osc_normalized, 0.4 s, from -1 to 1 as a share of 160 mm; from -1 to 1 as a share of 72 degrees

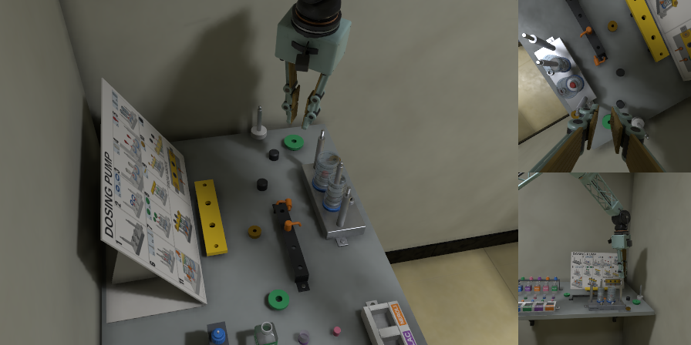R 362 -830 189, -1 -9 -100, 78 -62 5, 24. Base. Camera 658 -42 885, -18 -66 -73, -98 22 4

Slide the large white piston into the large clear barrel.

[0.179, -0.494, -0.155, -0.055, 0.042, 0.283, 0.73, 0.000, 0.000, 0.000]
